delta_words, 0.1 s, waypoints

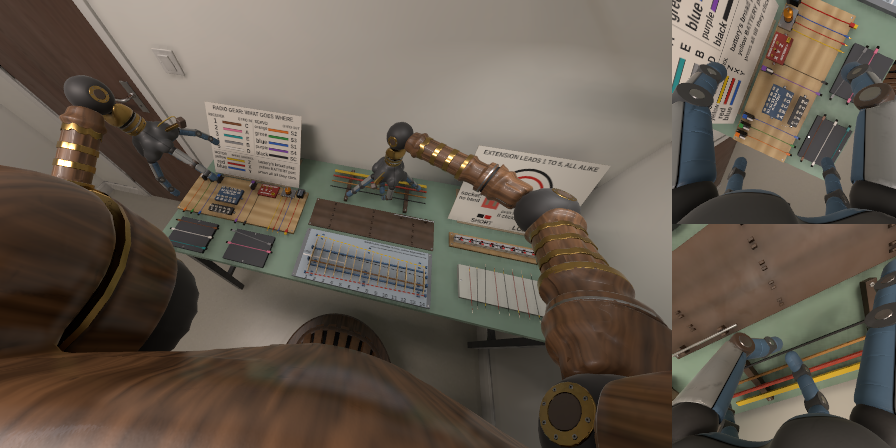R 199 750 579, 0 100 -2, -10 2 99, 13, tips 0 -16 178, 145 0 159, 0 16 179, -146 0 158. L -487 572 560, 31 94 13, 79 -18 -59, 195, tips 0 110 179, 110 0 179, 0 -110 179, -110 0 179. Base. Camera 1634, 0 87 50, 100 0 0

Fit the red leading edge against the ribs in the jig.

R left 18 down 2 away 57 tipaway 1 cw 11 open 1i502500498m500501500r501500500 L left 1 up 1 tipaway 0 B501500501
